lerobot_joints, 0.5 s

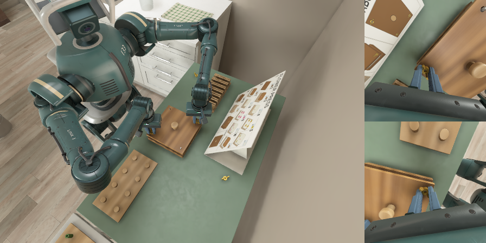R joints 95 24 -108 131 -97 75 -10, 274 -53 913, 0 1 -100, -89 -46 0, 17. L joints 94 32 -106 104 90 -76 9, 435 106 912, 0 0 -100, -89 -46 0, 17. Torso joints 404. Base. Camera 616 -337 1680, -27 45 -85, 86 50 -1
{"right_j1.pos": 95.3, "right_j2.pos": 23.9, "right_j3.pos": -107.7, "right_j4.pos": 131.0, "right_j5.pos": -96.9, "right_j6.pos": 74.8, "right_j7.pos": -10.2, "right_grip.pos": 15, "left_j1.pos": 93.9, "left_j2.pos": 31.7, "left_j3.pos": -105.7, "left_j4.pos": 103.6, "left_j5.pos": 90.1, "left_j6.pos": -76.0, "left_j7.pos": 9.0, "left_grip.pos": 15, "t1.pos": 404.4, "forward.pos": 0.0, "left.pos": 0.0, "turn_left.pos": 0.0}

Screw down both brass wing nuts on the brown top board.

{"right_j1.pos": 93.0, "right_j2.pos": 24.3, "right_j3.pos": -105.7, "right_j4.pos": 131.0, "right_j5.pos": -97.7, "right_j6.pos": 77.4, "right_j7.pos": 53.6, "right_grip.pos": 10, "left_j1.pos": 93.5, "left_j2.pos": 31.7, "left_j3.pos": -105.3, "left_j4.pos": 103.6, "left_j5.pos": 89.8, "left_j6.pos": -76.5, "left_j7.pos": -55.0, "left_grip.pos": 10, "t1.pos": 404.7, "forward.pos": 0.0, "left.pos": 0.0, "turn_left.pos": 0.0}
